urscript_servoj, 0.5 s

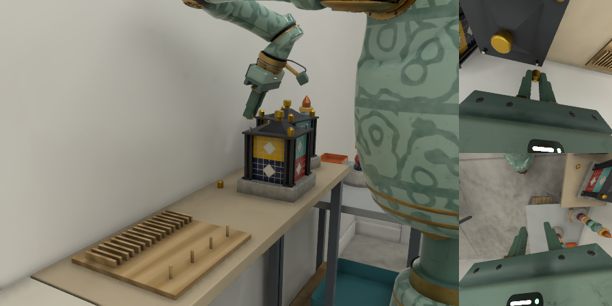R joints 105 74 -83 119 -125 131 -129, 361 -347 372, 1 0 -100, 78 62 1, 34. L joints 97 19 -109 98 -140 96 -97, 500 92 209, 35 19 -92, -47 88 0, 15. Torso joints 452. Base. Camera -383 701 379, 82 -51 -25, -53 -85 0
servoj([1.8407, 1.2842, -1.4547, 2.0824, -2.1903, 2.2856, -2.2491]) # right
rq_move(175) # right
servoj([1.6974, 0.3271, -1.8989, 1.7101, -2.4432, 1.6762, -1.6981]) # left
rq_move(219) # left
set_torso([0.452])
set_base([0.000, 0.000, 0.0000])

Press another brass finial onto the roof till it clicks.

servoj([1.6808, 0.3266, -1.9063, 1.7140, -2.4623, 1.6628, -1.6747]) # left
rq_move(255) # left
set_base([0.000, 0.000, 0.0003])
